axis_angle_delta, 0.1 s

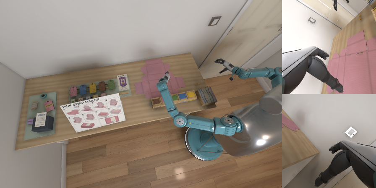R 600 -108 138, 49 11 -87, 85 19 50, 96, tips 15 -12 123, 21 106 124, 4 106 125. L 628 457 149, 39 2 -92, -57 79 -22, 96, tips 15 12 123, 21 -106 124, 4 -106 125. Base. Camera 136 857 1151, 38 -15 -91, -32 -95 2

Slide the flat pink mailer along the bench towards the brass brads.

right position: 0.0 0.0 0.0; index: 0.0 0.0 0.0
left position: 0.5 1.6 -3.8; rotation: 0.81 0.02 -0.58 6.9
base: 0.0 0.0 0.0
